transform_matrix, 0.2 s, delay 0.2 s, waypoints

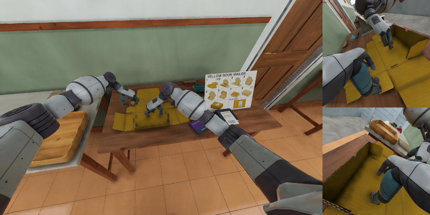R 710 -36 809, -1 0 -100, -1 100 0, 42, tips 22 15 151, 23 100 150, 8 54 93. L 824 135 833, -13 -1 -99, -2 100 0, 16, tips 24 -33 133, 26 -83 136, 9 -54 88. Base. Head -9 47. Camera 188 -12 1458, 67 -10 -73, -15 -99 0
right matrix: -1.000 -0.006 -0.007 0.710 -0.006 1.000 -0.002 -0.036 0.007 -0.002 -1.000 0.809; gripper: 0.042; thumb: 0.022 0.015 0.151; index: 0.023 0.100 0.150; middle: 0.008 0.054 0.093
left matrix: -0.991 -0.022 -0.134 0.824 -0.022 1.000 -0.005 0.135 0.134 -0.003 -0.991 0.833; gripper: 0.016; thumb: 0.024 -0.033 0.133; index: 0.026 -0.083 0.136; middle: 0.009 -0.054 0.088
base: 0.000 0.000 0.000
head: -0.150 0.822

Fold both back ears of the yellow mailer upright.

right matrix: -1.000 -0.009 -0.005 0.762 -0.009 1.000 0.000 -0.085 0.005 0.000 -1.000 0.832; gripper: 0.027; thumb: 0.024 0.027 0.133; index: 0.024 0.091 0.136
left matrix: -0.996 -0.021 -0.082 0.819 -0.018 0.999 -0.038 0.150 0.083 -0.036 -0.996 0.825; gripper: 0.026; thumb: 0.025 -0.026 0.133; index: 0.025 -0.091 0.135; middle: 0.009 -0.054 0.093
